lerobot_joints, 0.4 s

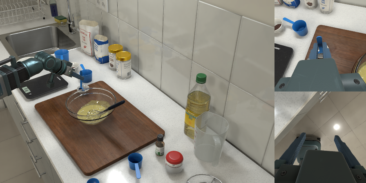R joints 2 120 163 0 -90 0, 732 -198 949, -1 0 -100, -3 -100 0, 80. L joints 64 24 24 -4 -43 6, 311 734 1024, 27 67 -69, 93 -37 1, 11. Torso joints 699. Camera 835 -404 1748, -18 82 -55, 98 21 -1
{"right_j1.pos": 2.4, "right_j2.pos": 119.6, "right_j3.pos": 163.4, "right_j4.pos": -0.1, "right_j5.pos": -90.2, "right_j6.pos": -0.4, "right_grip.pos": 100, "left_j1.pos": 64.2, "left_j2.pos": 23.6, "left_j3.pos": 23.6, "left_j4.pos": -3.8, "left_j5.pos": -43.3, "left_j6.pos": 5.9, "left_grip.pos": 14, "t1.pos": 698.7}

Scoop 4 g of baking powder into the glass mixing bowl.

{"right_j1.pos": 2.4, "right_j2.pos": 119.6, "right_j3.pos": 163.4, "right_j4.pos": -0.1, "right_j5.pos": -90.2, "right_j6.pos": -0.4, "right_grip.pos": 100, "left_j1.pos": 66.1, "left_j2.pos": 18.6, "left_j3.pos": 18.6, "left_j4.pos": 1.7, "left_j5.pos": -41.9, "left_j6.pos": 3.3, "left_grip.pos": 0, "t1.pos": 698.7}
